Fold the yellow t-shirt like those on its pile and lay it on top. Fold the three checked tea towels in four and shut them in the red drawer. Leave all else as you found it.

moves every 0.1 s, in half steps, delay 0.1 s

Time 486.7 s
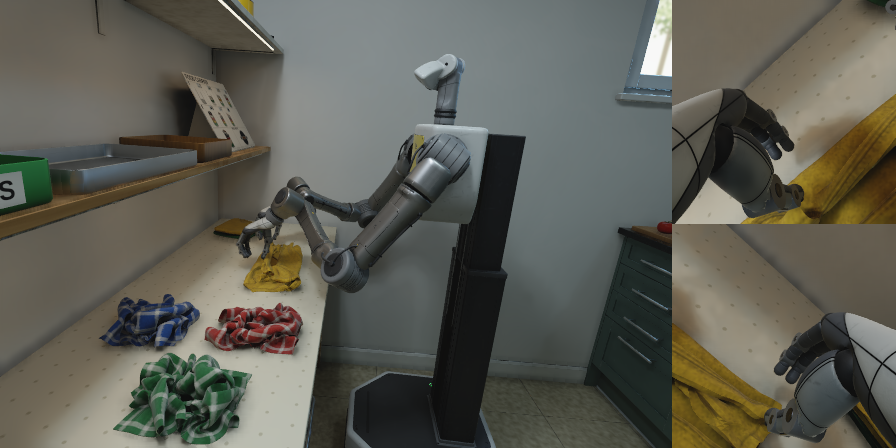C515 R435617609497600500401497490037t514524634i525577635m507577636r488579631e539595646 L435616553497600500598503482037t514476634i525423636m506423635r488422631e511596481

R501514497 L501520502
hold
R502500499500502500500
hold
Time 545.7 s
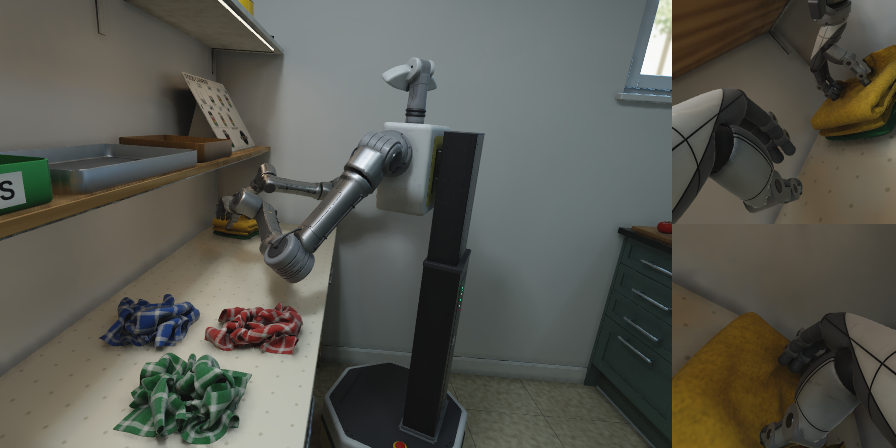C515 R397609654495600502404494528069t512508634i525593635m507594635r489594631e511573658 L401598587462584539543553427026t515470634i525428636m507428635r489428632e474587475

R513498525
R513498525
R512498525
R512498525501500502500
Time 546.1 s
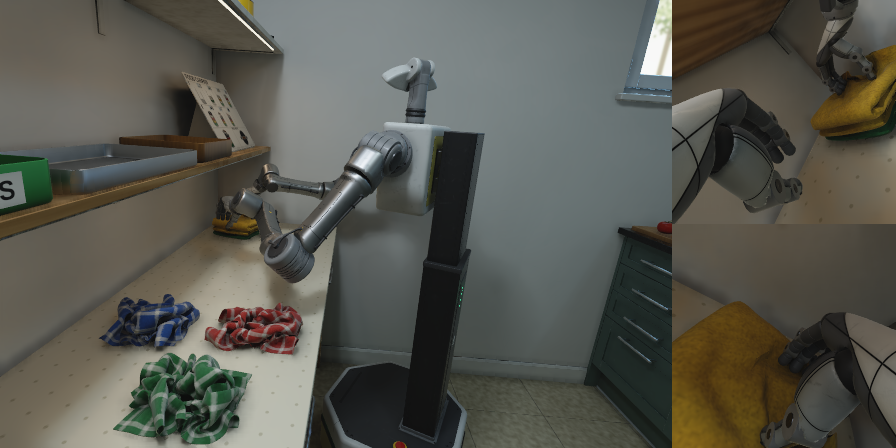C515 R399609659494600501404494528069t512508634i525593635m507594635r489594631e514573662 L401597587462584539543553427026t515470634i525428636m507428635r489428632e474587475

R512500525
R512500525
R512500525498500501500
R512498525
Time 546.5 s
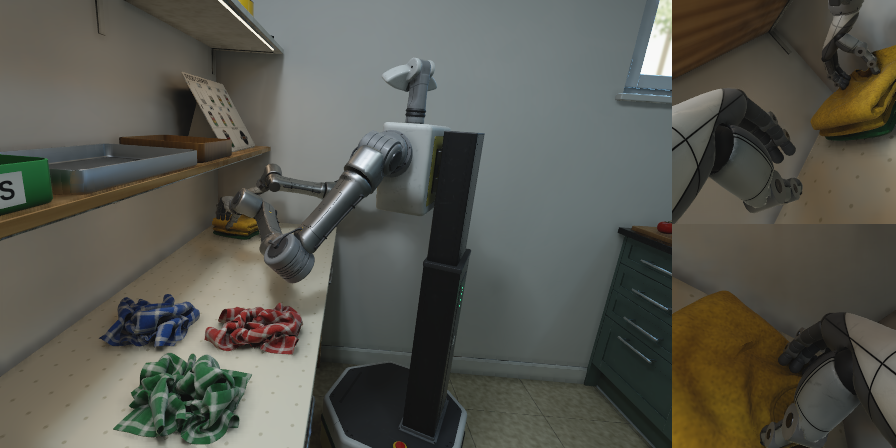C515 R401610665494600502404493528069t512508634i525593635m507594635r489594631e516574664 L401597587462584539543553427026t515470634i525428636m507428635r489428632e474587475

R512498525
R510498526501500502500
R512500525
R512500525
